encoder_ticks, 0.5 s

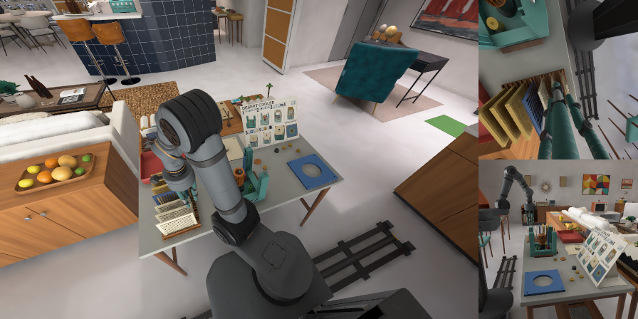R joints -29 2 13 132 -10 41 78, 429 196 202, 0 0 -100, -88 -47 0, 32. Torso joints 800. Base. Camera 13 139 853, 62 -25 -74, -37 -93 0
1716,2072,2199,3549,1932,2511,2939,32,800,0,0,2048

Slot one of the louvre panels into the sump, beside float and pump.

1547,2134,2273,3530,1950,2445,3383,32,800,0,0,2048
